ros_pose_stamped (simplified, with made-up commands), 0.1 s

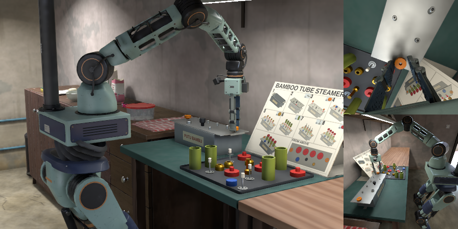R 589 -36 902, 0 0 -100, 81 58 0, 39. Base. Camera -650 -1540 1283, 53 83 -17, 84 -54 -1
pose: {position: {x: 0.5889, y: -0.0365, z: 0.9016}, orientation: {x: 0.458, y: 0.889, z: -0.002, w: 0.001}}
gripper: {position: 0.0393}
base: {forward: 0.0000, left: 0.0000, turn_left: 0.000}

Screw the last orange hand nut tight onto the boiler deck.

pose: {position: {x: 0.5892, y: -0.0379, z: 0.9006}, orientation: {x: 0.238, y: 0.971, z: -0.001, w: 0.001}}
base: {forward: -0.0001, left: 0.0001, turn_left: 0.000}
